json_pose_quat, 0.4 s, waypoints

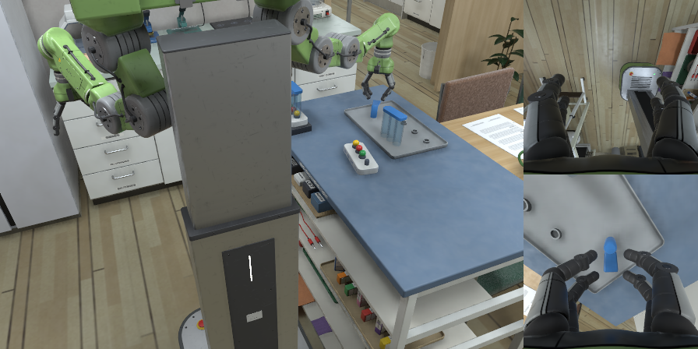R 379 -688 88, -5 5 -100, 65 76 0, 37, tips 18 -26 147, 18 27 147, -18 27 147, -18 -27 147. L 391 356 187, 0 0 -100, 0 -100 0, 126, tips 18 74 147, 18 -74 147, -18 -74 147, -18 74 147. Base. Camera -940 191 841, 77 -24 -59, -32 -95 -4
{"right": {"position": [0.379, -0.688, 0.088], "rotation": [0.033, -0.346, -0.937, -0.014], "gripper": 0.037, "thumb": [0.018, -0.026, 0.147], "index": [0.018, 0.027, 0.147], "middle": [-0.018, 0.027, 0.147], "ring": [-0.018, -0.027, 0.147]}, "left": {"position": [0.391, 0.356, 0.187], "rotation": [0.001, -1.000, 0.000, 0.001], "gripper": 0.126, "thumb": [0.018, 0.074, 0.147], "index": [0.018, -0.074, 0.147], "middle": [-0.018, -0.074, 0.147], "ring": [-0.018, 0.074, 0.147]}, "base": [0.000, 0.000, 0.000]}

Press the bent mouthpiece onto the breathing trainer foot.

{"right": {"position": [0.379, -0.688, 0.085], "rotation": [0.028, -0.346, -0.938, -0.012], "index": [0.018, 0.026, 0.147], "ring": [-0.018, -0.026, 0.147]}, "left": {"position": [0.391, 0.357, 0.187], "rotation": [0.000, -1.000, 0.000, 0.000]}, "base": [0.000, 0.000, 0.001]}
